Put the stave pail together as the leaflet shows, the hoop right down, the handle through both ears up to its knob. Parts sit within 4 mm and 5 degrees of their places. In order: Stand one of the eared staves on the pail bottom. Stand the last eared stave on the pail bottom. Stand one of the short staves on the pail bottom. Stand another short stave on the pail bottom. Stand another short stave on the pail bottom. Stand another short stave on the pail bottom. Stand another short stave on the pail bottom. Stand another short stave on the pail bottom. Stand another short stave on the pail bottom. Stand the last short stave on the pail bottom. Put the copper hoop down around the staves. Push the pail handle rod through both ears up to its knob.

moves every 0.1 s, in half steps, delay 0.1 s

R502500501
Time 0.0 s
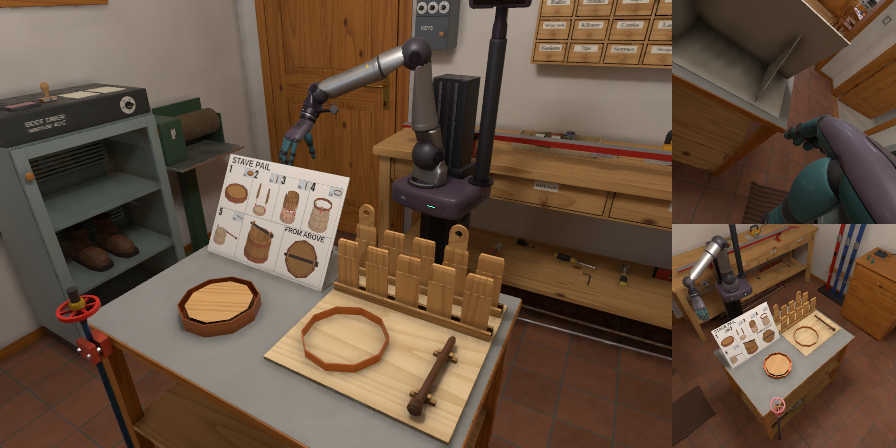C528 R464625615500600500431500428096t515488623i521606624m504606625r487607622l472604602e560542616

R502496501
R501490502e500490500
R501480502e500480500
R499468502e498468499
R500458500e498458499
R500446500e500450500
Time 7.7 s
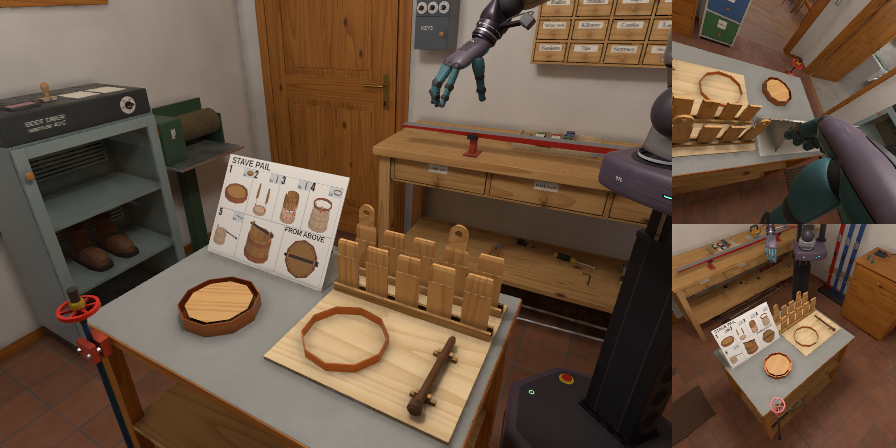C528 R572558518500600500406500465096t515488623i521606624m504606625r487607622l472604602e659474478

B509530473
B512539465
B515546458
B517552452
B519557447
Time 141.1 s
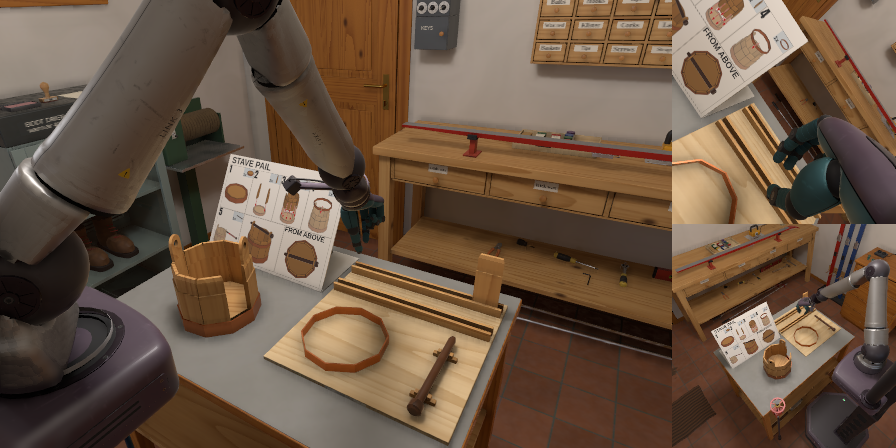C528 R511613446513599499521498598024t515527625i523566626m506566625r490540566l479539560e474497365

R672508531495530488500e502556597
R672508533495528488500
R672510533495526488500
R670512533497524491500
R666518531497522491500
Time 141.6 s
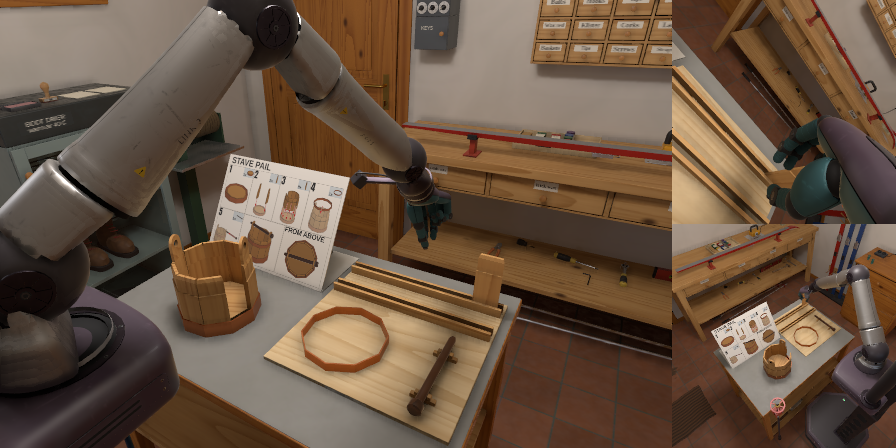C528 R546615451519598492541500591024t515527625i523566626m506566625r490540566l479539560e476508383

R658526529496520493500
R628542524498514493500
R591552517499510496500
R552544509
hold
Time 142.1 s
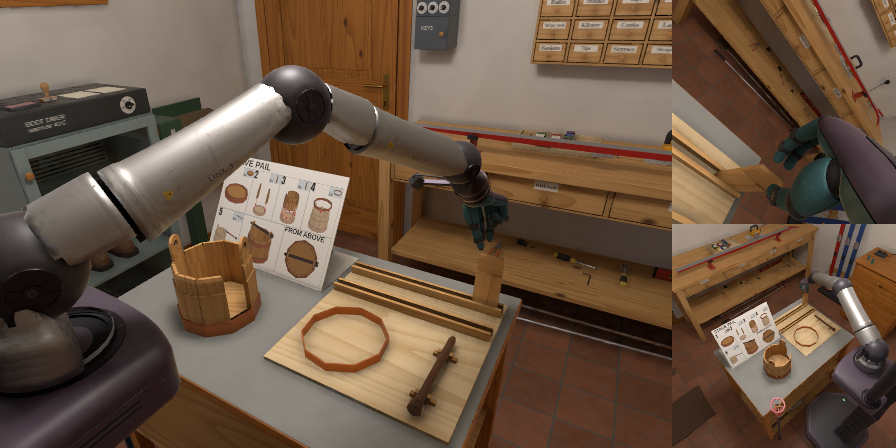C528 R575620456521597487552500586024t515527625i523566626m506566625r490540566l479539560e484534394

hold
R501502498
hold
hold
R498520499t500504499i500498499m500499500
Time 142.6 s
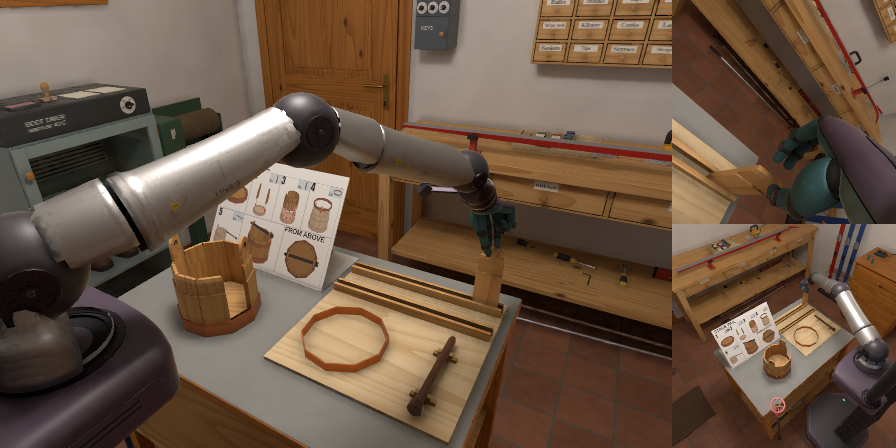C528 R579624457522597487553500585024t515527625i523566626m506566625r490540566l479539560e486540394

R498540499499500498500t501509498i500495499m500497499r500501498l500500498
R498554499t500505500i500495500m500496500r500501500l500499500
R498552499m500496501r500500501l500500501
R498538499t500501501i500496501m500497501l500500501
R498522499t500503500i500495500m500495500
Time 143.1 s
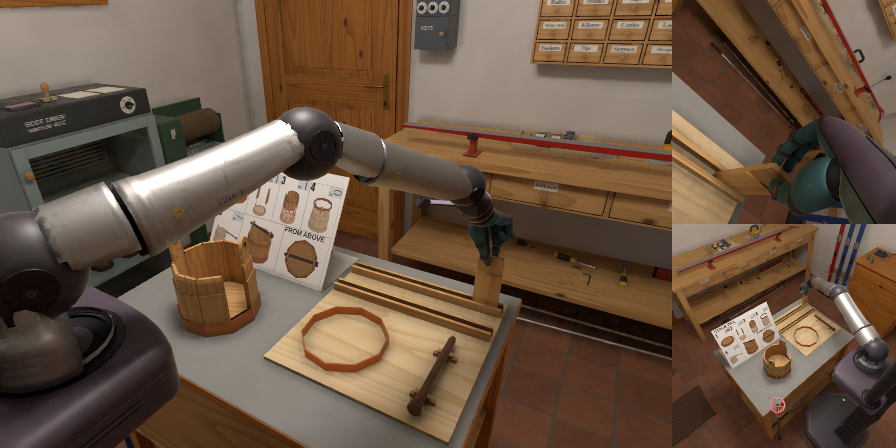C528 R579632457522596486553500585013t515533624i523561625m506562625r490540566l479539560e486545395

R499510498t500504500m500495500
Rt500507498i500496498m500496498r500500499l500500499
Rt501515495i499493497m500494497r500500497l501500497
Rt502520492i498491497m500492496
Ri498491496m499492496r500500497l501501497
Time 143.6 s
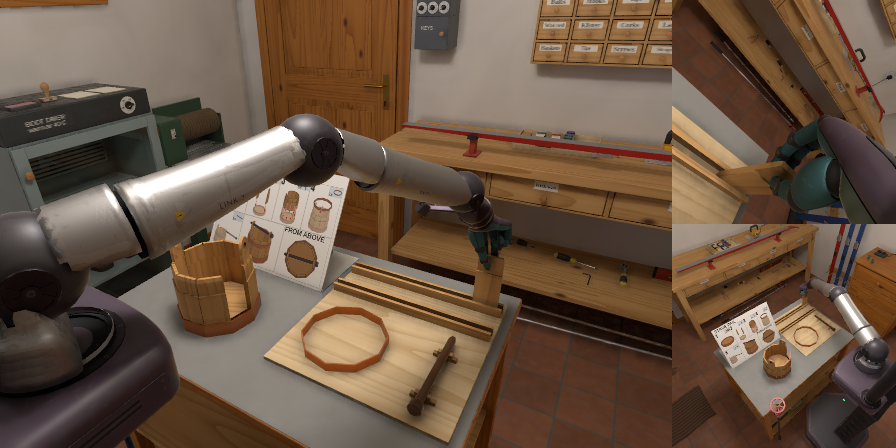C528 R579634457523596486553500585004t515537624i524557625m506557625r490540564l479539558e487548395

Rt502519493i498490496m499491496r500500497l501500497
Rr500500497l500500498
Rr500500497l500500498
R498484499
R496458499r500501497l500501498
R477436499500496500500
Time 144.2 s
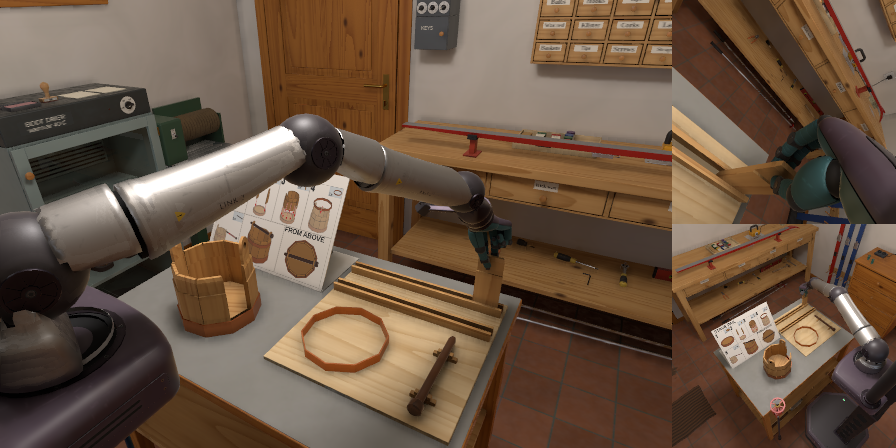C528 R579634457523596486553500585004t515538624i524556625m506557625r490540559l479540554e487547395

R440428497500490500500
R397434494500480500500t503518493r500501499l500501498
R359444491500472500500
R336456488500462500500
R325466485500456500500r499501499l500501500
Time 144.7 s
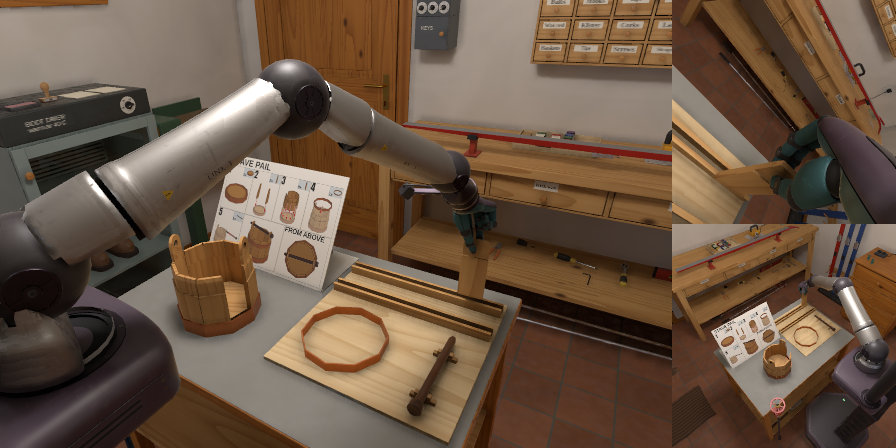C528 R567622457524596488546499589004t515538624i524556625m506557625r490541557l478541551e482527392

R322478482500450500500
R321486477502446501500
R322494473502442501500
R323500471501440502500
R323504470501438502500
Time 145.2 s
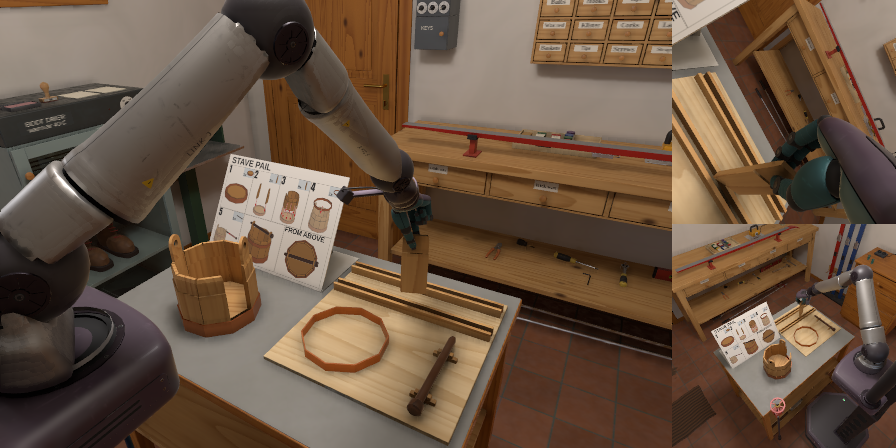C528 R532618454527596497514499599004t515538624i524556625m506557625r490542556l478542551e481507375

R326510466501438502500
R327512464502438501500
R329516463502440501500
R327516464501440502500
R329516465501442502500
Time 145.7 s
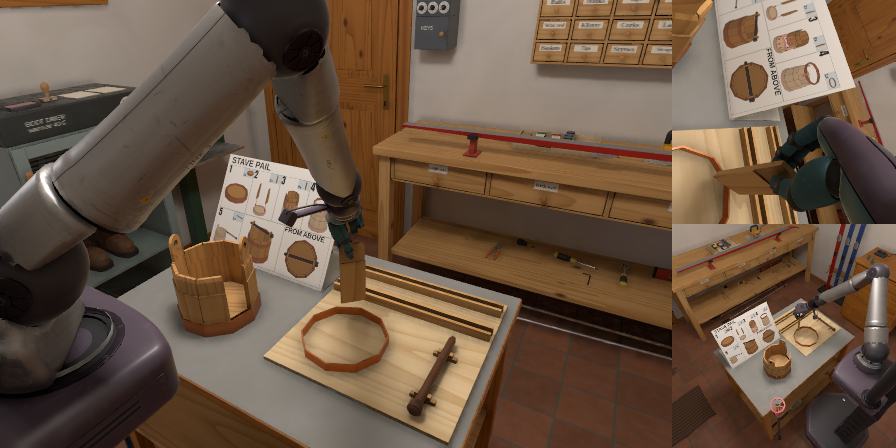C528 R498620449526596509473499596004t515538624i524556625m506557625r490542556l478542551e485506359

R328516469501444502500
R327514471501448502500
R329512478501454502500
R333508485501458502500
R352510497501466502500
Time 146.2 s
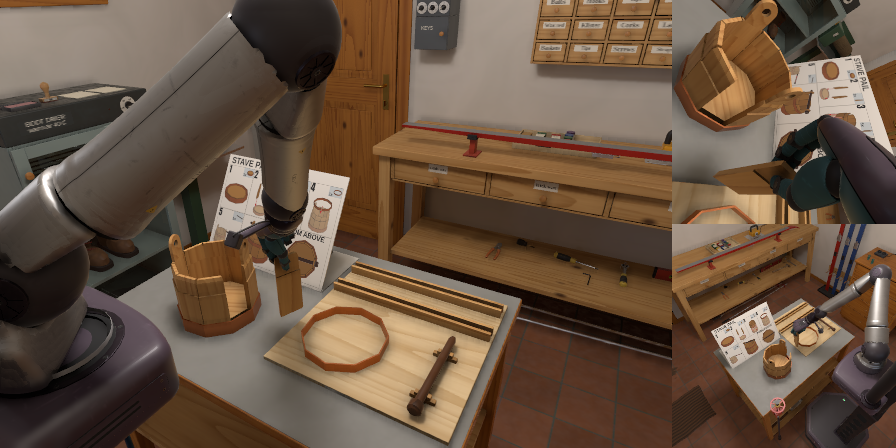C528 R464623444520596518440498580004t515538624i524556625m506557625r490542556l478542551e487508357

R381512508501474502500
R419512513
R453508509499492502500
hold
hold
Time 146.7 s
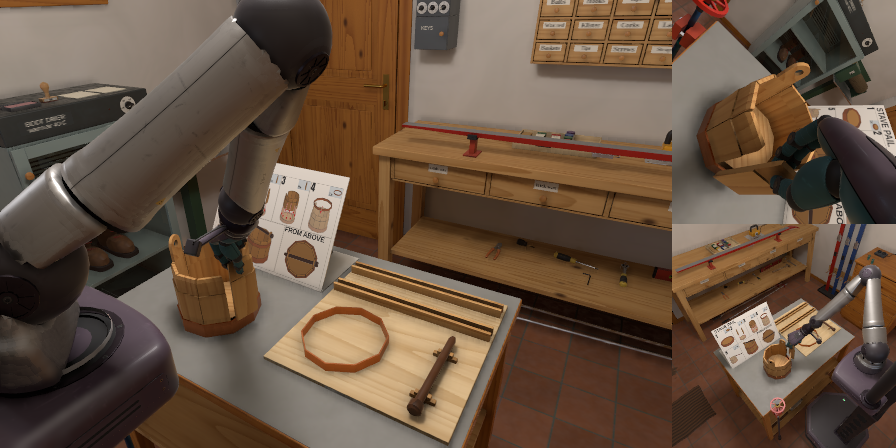C528 R441626446516596521427497569004t515538624i524556625m506557625r490542556l478542551e485510368

hold
hold
R498498499
R496500501502500501500
R493500504504500501500
R492502506505498504500
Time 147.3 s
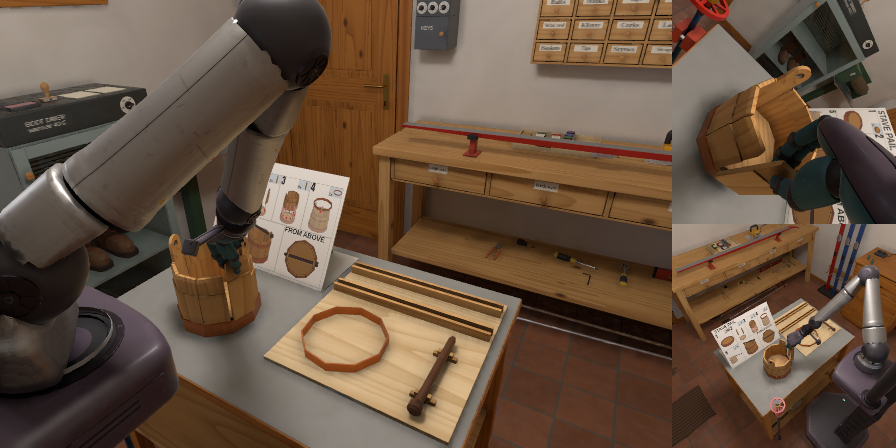C528 R440626446515596522427496568004t515538624i524556625m506557625r490542556l478542551e485510369

R491502508
R489504507
R488504507502500501500
R488504507
R490506505
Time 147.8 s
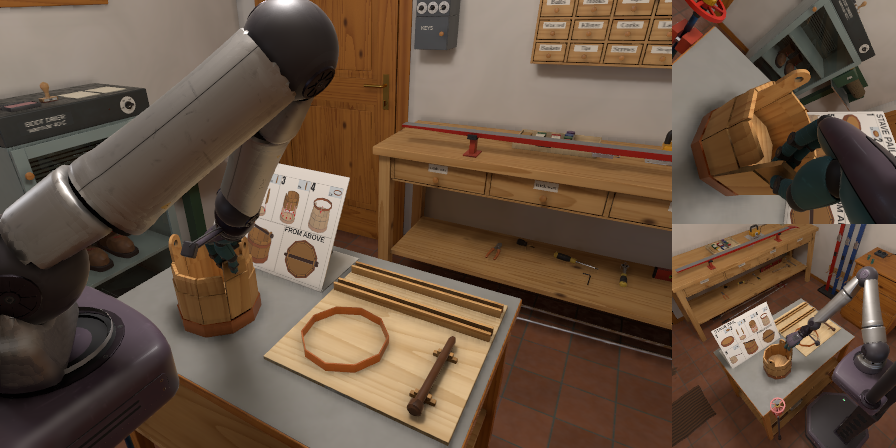C528 R438627448513596524426494567004t515538624i524556625m506557625r490542556l478542551e487513370

R494506505502500501500
R498506501
R498504499500500500500
R501502498497500497500
R501502498495500494500
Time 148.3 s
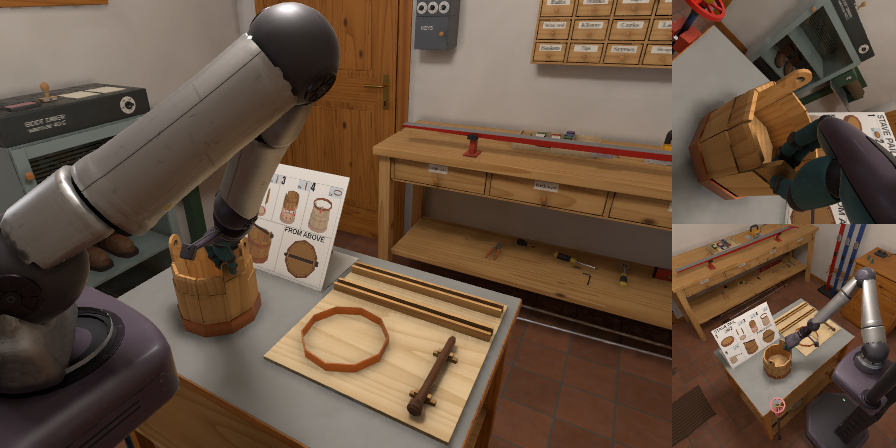C528 R437628449513596524427493568004t515538624i524556625m506557625r490542556l478542551e487514371

R501500496494500492500
R502502494494500492500
R501504496495500494500
R499508498i498491497m500493497r500501499
R498510499
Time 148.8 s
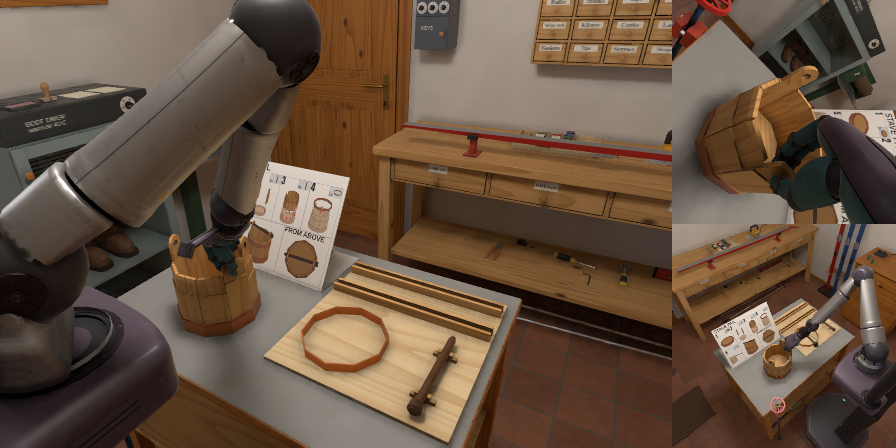C528 R438629449517596520426499568004t515538624i524557625m506557625r490542556l478542551e482510375

R498512499
R498512501
R498514501502500501500t502517494
R496514501t502516494
R496514501
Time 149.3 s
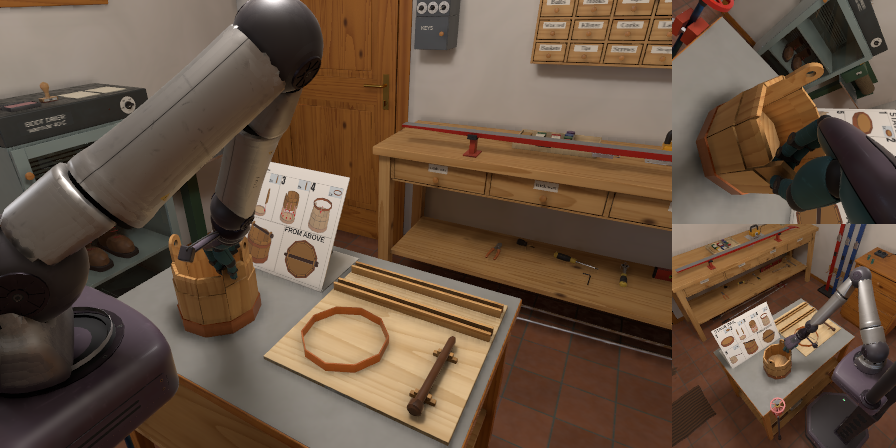C528 R437632449517596520426499568004t515538624i523557625m507557625r490543556l478542551e483512377

R498514499502500501500i499492497m499494497
R498514499
R498514499t501515494e514524502
R498512499e511520503
R499510498e508516502
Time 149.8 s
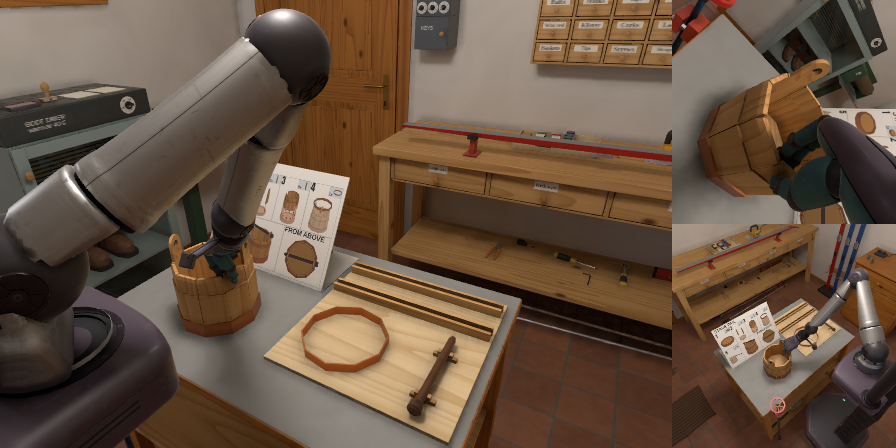C528 R437635450517596521426498568004t515538624i524557625m506557625r490543556l478542551e485516378

Rt502516494i498492497
Rt502517493i498491497m500493497
R501498498t503519493m500492497
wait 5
Rt501509497i499495498m499496498
R499498498t499500500i500499500m500499500
R499496498t500498500i500502500m500502500
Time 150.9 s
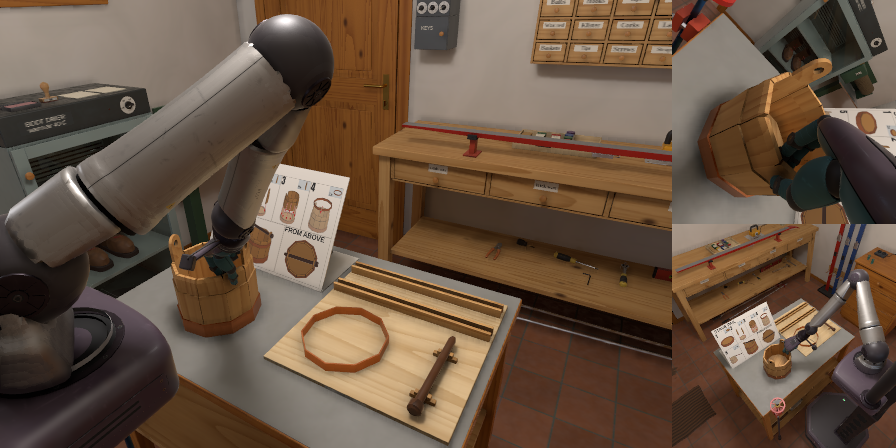C528 R437635450517596521426498568004t515537624i524557625m507557625r490543556l478542551e485517378

R499494498t500497500i500505500m500504500
Rt500495500i500507500m500507500r500499502l500499501
Rt500494500m500505500r500496503l501498505
Rt500496500r500499505l500499503
Rr500499503l501499505
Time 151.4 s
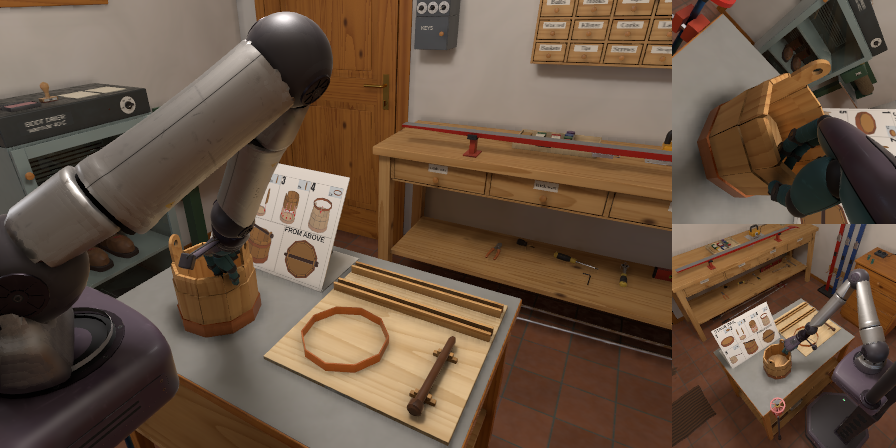C528 R437635450517596521426498568018t515531624i524564626m507564625r490540558l478540554e485516378

Ri499500500r500501505l501499504
hold
R501494498r500501503l500500502
R501468498r500500502l500500501
R506440495499502502500t500495500i500505500m500505500
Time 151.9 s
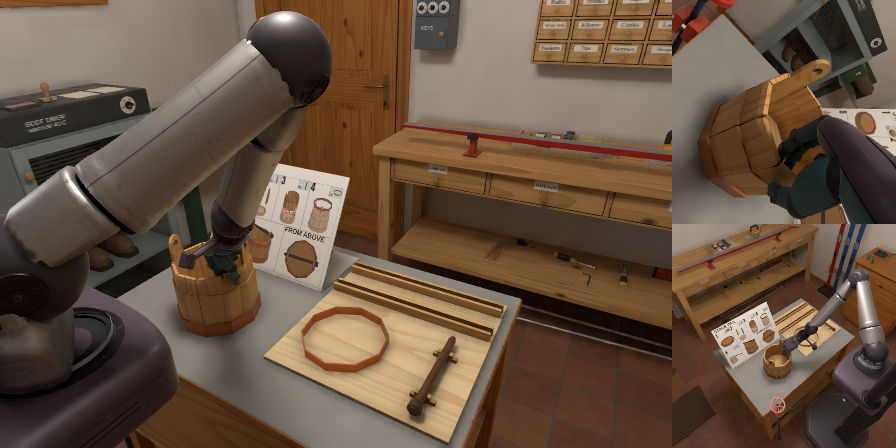C528 R437634450517596521426498568019t515530624i523564626m507564625r490541564l478540559e485516378

R529420480497510503500r500499501
R560420462494522505500t500495500i500505500m500505500r500499501
R602446447491540508500t500493500i500506500m500506500
R634478444490554512500
R655514451489566515500t500491500i500508500m499508500
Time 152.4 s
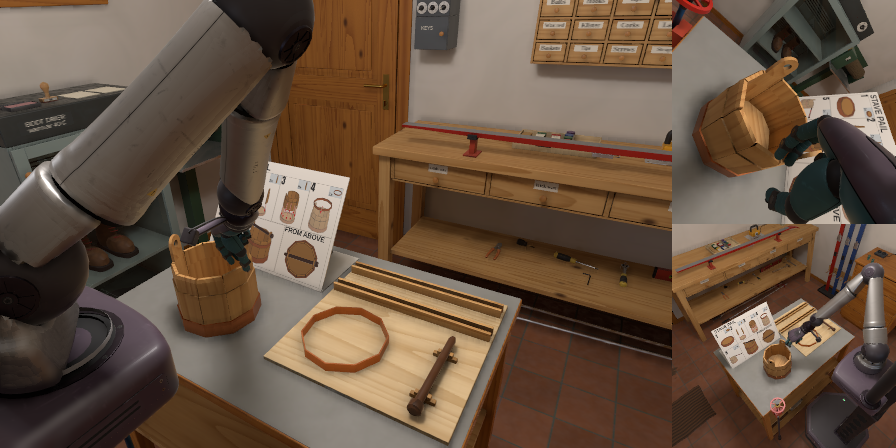C528 R447622444517597516436498577035t515522624i523572626m507572625r490540566l478539559e481504366

R663542459488572517500t500495500i500504500m499505500
R664562468488576519500t500491500i500509500m500509500
R661574473490576520500t500496500i500504500m500504500
R655584478494572519500t500490500i500510500m500510500
R642592478497564518500t500495500i500504500m500504500
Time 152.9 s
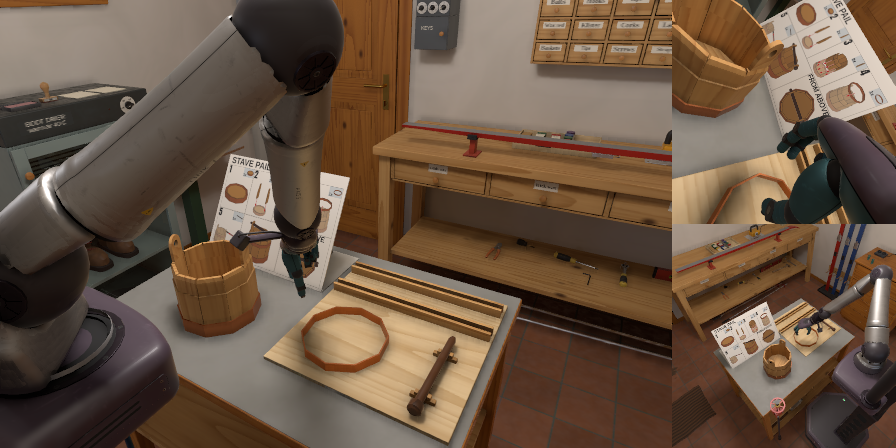C528 R478631436508600502481499598055t515512624i523582626m506582625r490540566l478539559e488509355

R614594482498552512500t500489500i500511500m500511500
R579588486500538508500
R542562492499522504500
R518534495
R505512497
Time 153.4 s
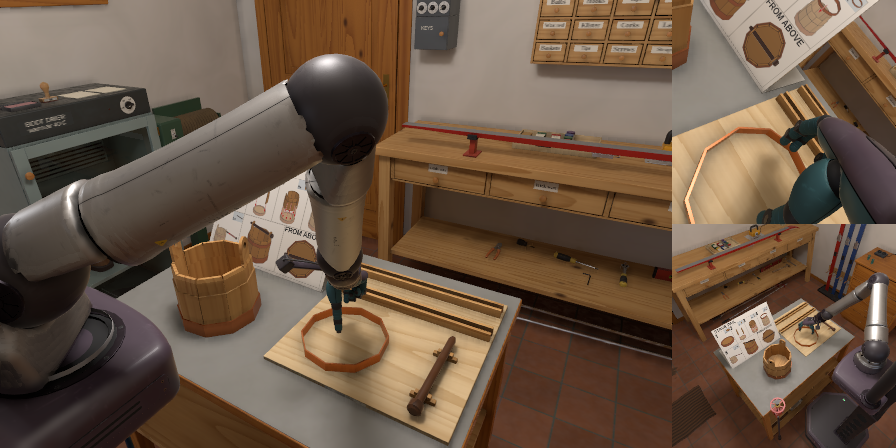C528 R497648433500600500511500599079t515500624i523594626m506594625r490540566l478539559e497525352

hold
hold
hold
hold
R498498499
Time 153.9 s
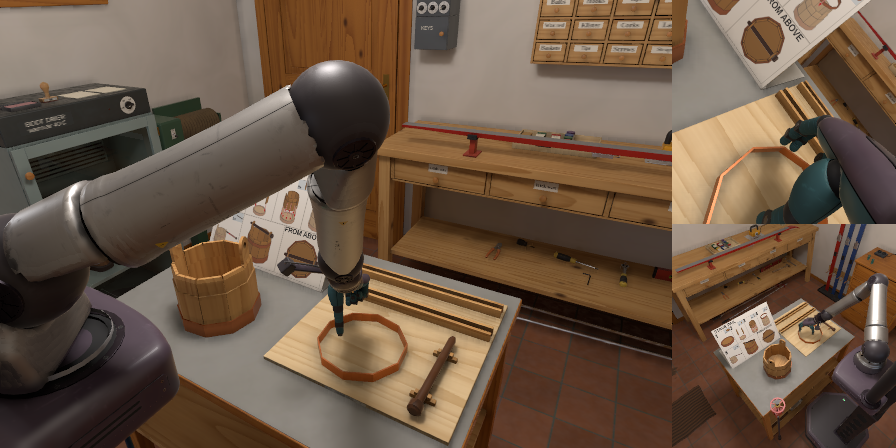C528 R497649433500600500512500599080t515499624i523594626m506594625r490540566l478539559e498526353

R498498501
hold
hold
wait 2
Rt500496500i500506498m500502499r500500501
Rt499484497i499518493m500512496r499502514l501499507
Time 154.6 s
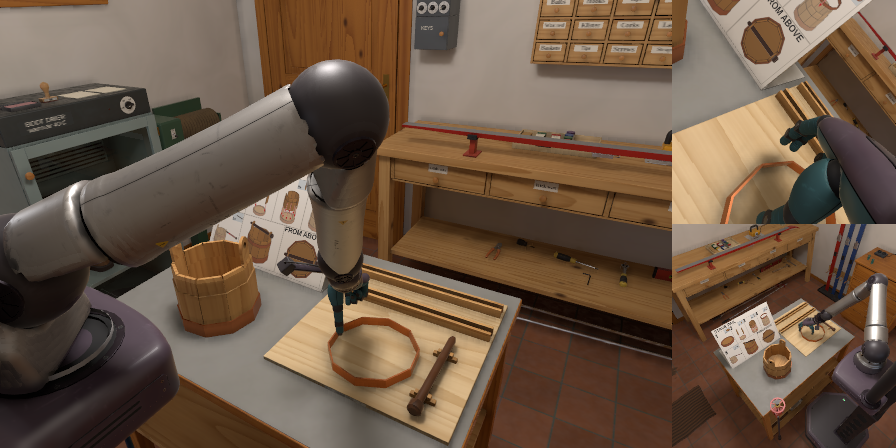C528 R497649433500600500512500599080t515499624i523595626m506595625r490540566l478539559e498526353

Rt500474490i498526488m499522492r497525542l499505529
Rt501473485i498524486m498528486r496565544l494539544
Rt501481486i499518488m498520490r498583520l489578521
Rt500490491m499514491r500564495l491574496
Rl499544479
